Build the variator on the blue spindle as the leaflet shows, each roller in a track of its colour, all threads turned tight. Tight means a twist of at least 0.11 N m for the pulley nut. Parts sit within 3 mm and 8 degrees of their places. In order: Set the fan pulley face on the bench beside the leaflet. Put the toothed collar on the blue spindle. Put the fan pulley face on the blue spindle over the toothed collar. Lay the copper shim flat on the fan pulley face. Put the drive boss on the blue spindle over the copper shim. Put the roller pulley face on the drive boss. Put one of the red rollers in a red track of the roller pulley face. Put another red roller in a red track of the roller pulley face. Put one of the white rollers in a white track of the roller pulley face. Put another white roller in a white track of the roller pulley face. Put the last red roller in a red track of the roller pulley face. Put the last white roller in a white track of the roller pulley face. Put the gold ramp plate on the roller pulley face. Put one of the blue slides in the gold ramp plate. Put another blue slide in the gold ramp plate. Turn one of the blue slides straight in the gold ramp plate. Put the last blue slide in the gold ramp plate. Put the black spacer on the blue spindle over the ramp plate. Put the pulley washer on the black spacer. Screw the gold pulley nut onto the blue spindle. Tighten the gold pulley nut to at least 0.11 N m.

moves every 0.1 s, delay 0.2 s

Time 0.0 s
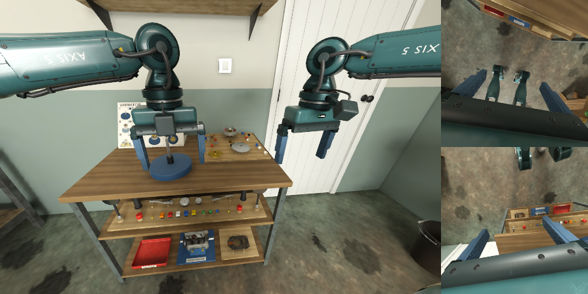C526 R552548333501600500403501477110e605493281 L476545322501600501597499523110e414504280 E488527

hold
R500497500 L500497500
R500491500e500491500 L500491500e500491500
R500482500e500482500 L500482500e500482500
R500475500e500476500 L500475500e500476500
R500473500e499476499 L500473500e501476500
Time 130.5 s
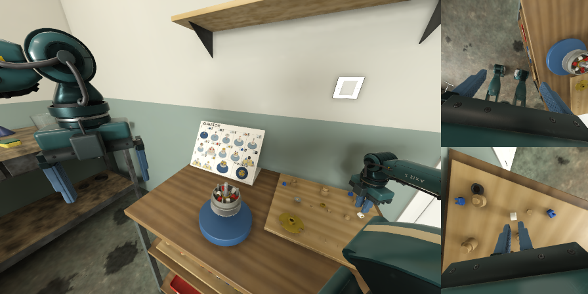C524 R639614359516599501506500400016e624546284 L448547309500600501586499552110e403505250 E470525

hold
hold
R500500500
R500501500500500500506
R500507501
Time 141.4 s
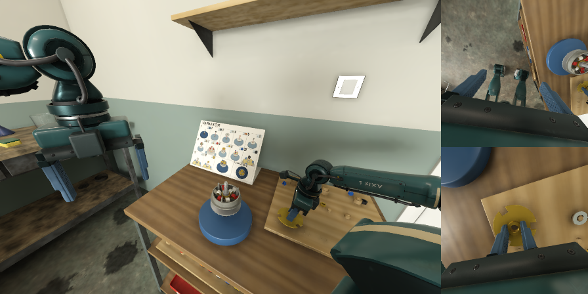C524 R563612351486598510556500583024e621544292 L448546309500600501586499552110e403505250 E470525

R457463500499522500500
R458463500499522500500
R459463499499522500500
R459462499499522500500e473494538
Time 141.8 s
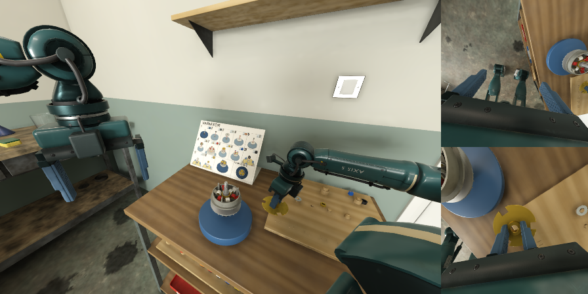C524 R545597351490599514579500562024e615544304 L448546309500600501586499552110e403505249 E470525

R459463499500522500500e469489539 Le500497500
R459464499500522500500e466485537
R465471499500519500500
R475481500499514500500
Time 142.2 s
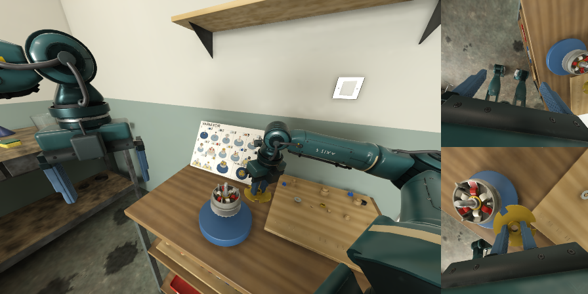C524 R530584350494598516593500538024e606543316 L448547309500600501586499552110e403505250 E470525

R486491500499508500500
R494497500
hold
hold
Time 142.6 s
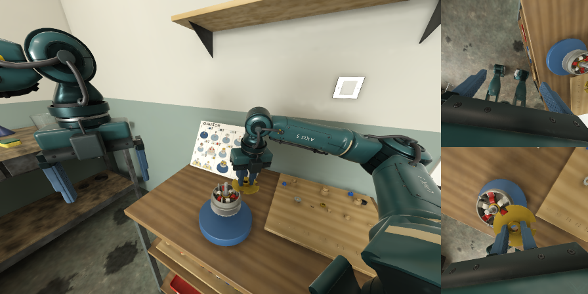C524 R521577350497599517598500521024e595539325 L448547309500600501586499552110e403505249 E470525

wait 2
R491500504501498500500
R481501509501496500500
R473502513501494500500
R471502515502493500500
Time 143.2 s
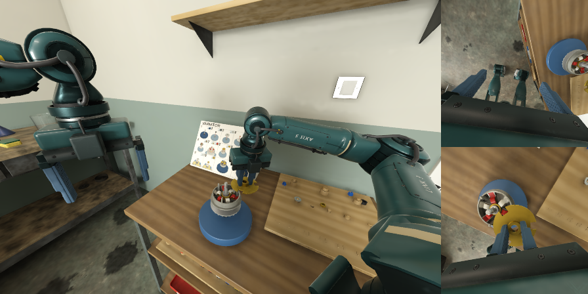C524 R519577350496598517598500522024e594539326 L448547309500600501586499552110e403505249 E470525

R474501513502493500500
R480501510501495500500
R490504505
R497507502
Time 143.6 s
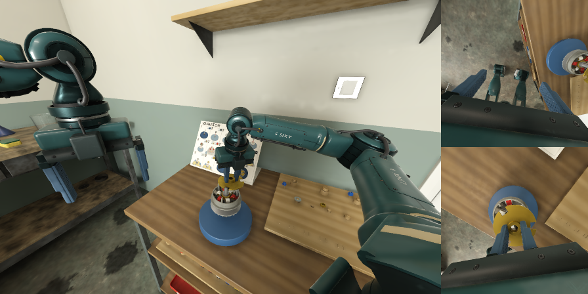C524 R508578356495598518595499531024e584538332 L448547309500600501586499552110e403505249 E470525

R500511500
R500514500
R500516499
R500515500
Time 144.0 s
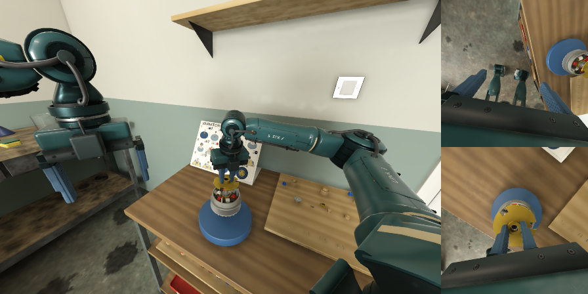C524 R505581357494598518594499533024e582539333 L448547309500600501586499552110e403505249 E470525

R501513500
R502513500
R501512501
R501511501
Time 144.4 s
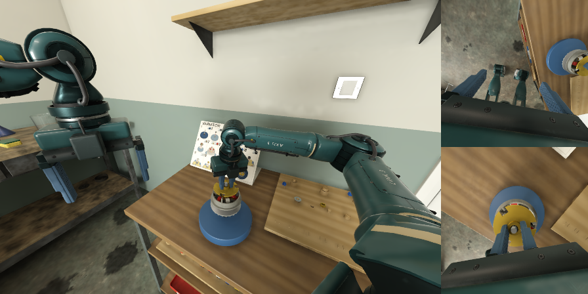C524 R505587357494598518594499533024e583541333 L448547309500600501586499552110e403505249 E470525

R501507501
hold
hold
R500500500500500500500
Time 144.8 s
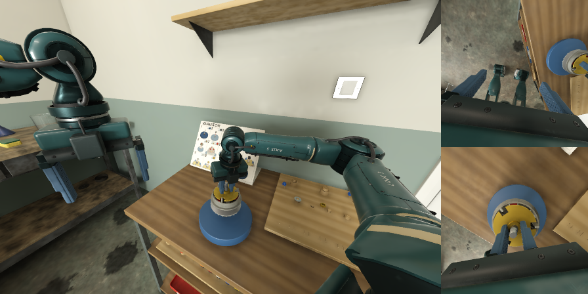C524 R505591357494598518594499533024e583543333 L448547309500600501586499552110e403505249 E470525

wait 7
R500500500500500500510
hold
hold
hold
R500497500
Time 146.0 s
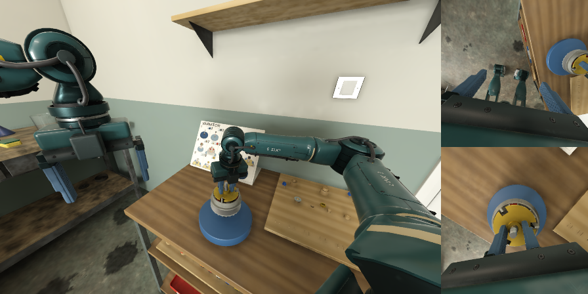C524 R505591357494598518594499533034e583543333 L448547309500600501586499552110e403505249 E470525

R501485501
R501470501
R501456500
R505450499
